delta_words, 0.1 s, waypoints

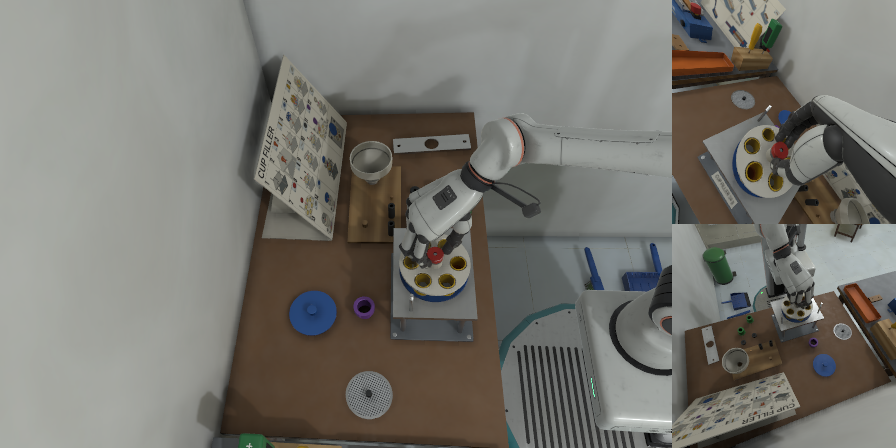R 115 961 537, 0 100 -1, -93 -1 -36, 31, tips 21 41 177, 34 93 178, 9 93 178, -14 57 94, -30 56 85. Base. Camera 1173, -8 84 54, 100 10 0

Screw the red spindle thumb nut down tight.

R right 1 cw 1 close 16t501509498i500496499m499495498r500500498l500501499 B500500499
